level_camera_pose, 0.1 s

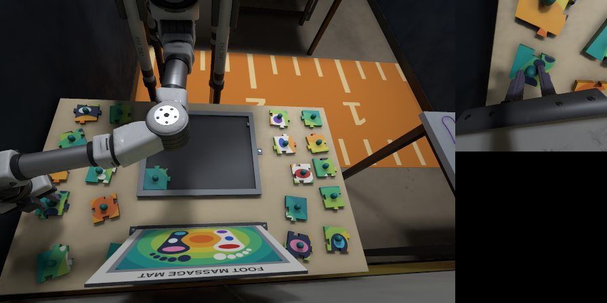R -419 680 147, -1 100 1, 81 0 59, 26. Base. Camera 711, 11 89 43, 99 -12 0
R395670287499600501581500559026 B500500500

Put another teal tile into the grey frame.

R395671287500600501581500559027
